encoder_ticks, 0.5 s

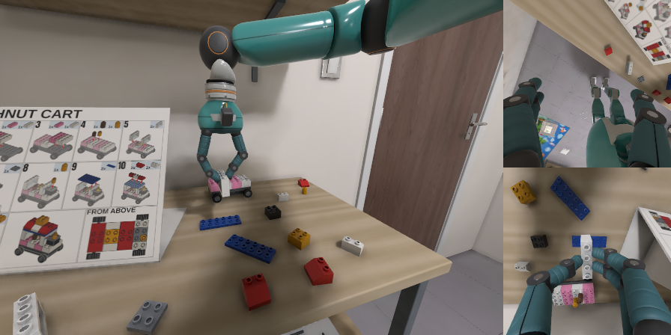R joints 96 80 -79 109 97 -79 -14, 463 -277 128, 0 2 -100, 44 90 2, 10, tips 0 -14 144, 12 13 146, -12 12 146. L joints 111 71 -59 98 110 -111 149, 456 220 342, 0 0 -100, 0 -100 0, 126, tips 0 75 145, 12 -74 147, -12 -74 147. Torso joints 449. Base. Head -46 15. Camera 170 -67 239, 67 -69 -27, -72 -70 0
3135,2958,1152,3292,3157,1144,1889,10,0,-14,144,12,13,146,-12,12,146,3314,2850,1378,3164,3299,790,3738,126,0,75,145,12,-74,147,-12,-74,147,449,0,0,2048,1526,2223

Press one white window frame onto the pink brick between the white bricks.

3121,2913,1142,2955,3188,1122,1565,0,0,6,134,12,-2,139,-12,-6,138,3316,2850,1378,3164,3300,789,3738,126,0,75,145,12,-74,147,-12,-74,147,448,0,0,2048,1527,2223
